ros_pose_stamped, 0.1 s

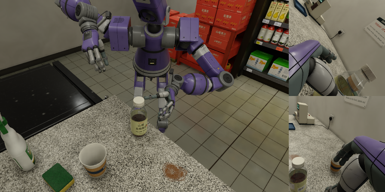R 494 -193 288, 20 35 -91, 98 -4 20, 58, tips 15 11 124, 24 83 125, 6 83 125, -10 40 66. L 535 6 125, 52 -85 -1, -85 -52 0, 96, tips 15 12 123, 21 -106 124, 4 -106 125, -13 -107 122. Camera 1120 -15 658, -77 -2 -64, -4 100 1
right_pose: {position: {x: 0.4945, y: -0.1931, z: 0.2882}, orientation: {x: -0.692, y: -0.691, z: -0.202, w: 0.054}}
right_gripper: {position: 0.0575}
right_thumb: {thumb_x: 0.0150, thumb_y: 0.0106, thumb_z: 0.1244}
right_index: {index_x: 0.0236, index_y: 0.0832, index_z: 0.1254}
right_middle: {middle_x: 0.0060, middle_y: 0.0831, middle_z: 0.1252}
right_ring: {ring_x: -0.0101, ring_y: 0.0402, ring_z: 0.0665}
left_pose: {position: {x: 0.5351, y: 0.0056, z: 0.1251}, orientation: {x: 0.621, y: -0.348, z: 0.612, w: 0.345}}
left_gripper: {position: 0.0960}
left_thumb: {thumb_x: 0.0151, thumb_y: 0.0120, thumb_z: 0.1231}
left_index: {index_x: 0.0211, index_y: -0.1057, index_z: 0.1242}
left_middle: {middle_x: 0.0040, middle_y: -0.1062, middle_z: 0.1253}
left_ring: {ring_x: -0.0125, ring_y: -0.1069, ring_z: 0.1215}

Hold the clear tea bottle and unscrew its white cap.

right_pose: {position: {x: 0.4949, y: -0.1917, z: 0.2874}, orientation: {x: -0.692, y: -0.690, z: -0.207, w: 0.057}}
right_gripper: {position: 0.0574}
right_thumb: {thumb_x: 0.0151, thumb_y: 0.0103, thumb_z: 0.1245}
right_index: {index_x: 0.0237, index_y: 0.0836, index_z: 0.1255}
right_middle: {middle_x: 0.0060, middle_y: 0.0836, middle_z: 0.1253}
right_ring: {ring_x: -0.0101, ring_y: 0.0402, ring_z: 0.0659}
left_pose: {position: {x: 0.5370, y: 0.0048, z: 0.1235}, orientation: {x: 0.619, y: -0.342, z: 0.619, w: 0.343}}
left_index: {index_x: 0.0211, index_y: -0.1056, index_z: 0.1242}
